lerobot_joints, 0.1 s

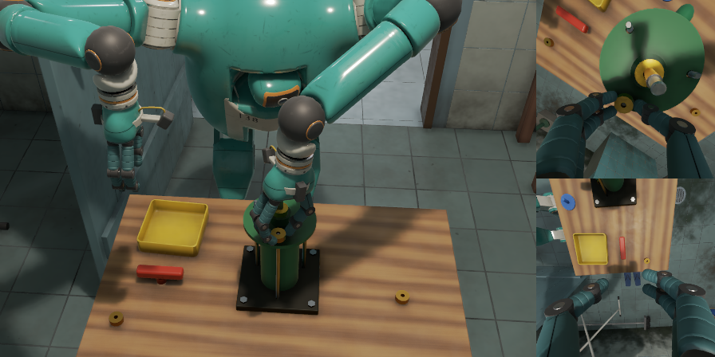R joints 131 78 -79 99 -69 100 -122, 503 -240 304, 1 0 -100, 99 -11 1, 46, tips 0 -32 146, 12 31 147, -12 31 147. L joints 149 42 -118 85 -50 59 170, 555 10 203, 7 -14 -99, -41 90 -15, 21, tips 0 19 145, 12 -20 147, -12 -19 146. Torso joints 373. Base. Camera 1347 -26 1049, -74 1 -67, 3 100 -1
{"right_j1.pos": 131.1, "right_j2.pos": 77.7, "right_j3.pos": -79.0, "right_j4.pos": 98.6, "right_j5.pos": -68.7, "right_j6.pos": 100.4, "right_j7.pos": -121.8, "right_grip.pos": 36, "right_thumb_x.pos": 0.0, "right_thumb_y.pos": -32.1, "right_thumb_z.pos": 145.7, "right_index_x.pos": 11.5, "right_index_y.pos": 30.7, "right_index_z.pos": 146.5, "right_middle_x.pos": -11.5, "right_middle_y.pos": 31.2, "right_middle_z.pos": 146.8, "left_j1.pos": 148.6, "left_j2.pos": 42.1, "left_j3.pos": -118.0, "left_j4.pos": 85.5, "left_j5.pos": -49.9, "left_j6.pos": 59.2, "left_j7.pos": 170.5, "left_grip.pos": 17, "left_thumb_x.pos": 0.0, "left_thumb_y.pos": 19.0, "left_thumb_z.pos": 145.3, "left_index_x.pos": 11.5, "left_index_y.pos": -19.5, "left_index_z.pos": 146.6, "left_middle_x.pos": -11.5, "left_middle_y.pos": -19.2, "left_middle_z.pos": 146.5, "t1.pos": 373.4, "forward.pos": 0.0, "left.pos": 0.0, "turn_left.pos": 0.0}

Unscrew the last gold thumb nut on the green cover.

{"right_j1.pos": 131.1, "right_j2.pos": 77.6, "right_j3.pos": -79.0, "right_j4.pos": 98.6, "right_j5.pos": -68.7, "right_j6.pos": 100.4, "right_j7.pos": -121.8, "right_grip.pos": 37, "right_thumb_x.pos": 0.0, "right_thumb_y.pos": -32.1, "right_thumb_z.pos": 145.8, "right_index_x.pos": 11.5, "right_index_y.pos": 31.7, "right_index_z.pos": 146.4, "right_middle_x.pos": -11.5, "right_middle_y.pos": 31.4, "right_middle_z.pos": 146.9, "left_j1.pos": 147.7, "left_j2.pos": 42.4, "left_j3.pos": -116.7, "left_j4.pos": 84.8, "left_j5.pos": -50.1, "left_j6.pos": 60.3, "left_j7.pos": 165.7, "left_grip.pos": 24, "left_thumb_x.pos": 0.0, "left_thumb_y.pos": 24.0, "left_thumb_z.pos": 145.3, "left_index_x.pos": 11.5, "left_index_y.pos": -24.5, "left_index_z.pos": 146.5, "left_middle_x.pos": -11.5, "left_middle_y.pos": -24.2, "left_middle_z.pos": 146.5, "t1.pos": 373.4, "forward.pos": 0.0, "left.pos": -0.2, "turn_left.pos": 0.0}
